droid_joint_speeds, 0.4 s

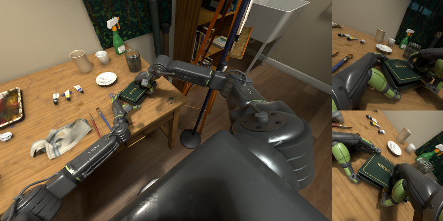R joints 49 51 -53 96 -123 56 -166, 553 -243 39, 5 2 -100, 91 40 5, 30, tips 15 14 110, 17 76 104, 6 43 68, -9 40 60, -21 39 55. L joints 47 7 -83 80 -30 -51 149, 553 -150 22, 46 -76 -47, -89 -40 -23, 96, tips 19 17 121, 25 -110 122, 3 -117 122, -13 -112 119, -28 -104 102. Torso joints 362. Camera 78 -44 542, 47 -35 -81, -60 -80 0

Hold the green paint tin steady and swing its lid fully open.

[-0.15, 0.19, 0.16, 0.27, -0.14, -0.41, 0.14, 0.63, -0.003, -0.023, 0.007, -0.004, 0.027, 0.016, 0.000, 0.000, 0.014, -0.001, -0.001, 0.007, -0.001, 0.000, 0.008, 0.00, 0.00, 0.00, 0.00, 0.00, 0.00, 0.00, 0.00, 0.008, 0.045, -0.008, 0.003, -0.024, -0.005, -0.002, -0.016, 0.000, -0.003, -0.008, -0.003, 0.001, 0.003, -0.001, 0.000]
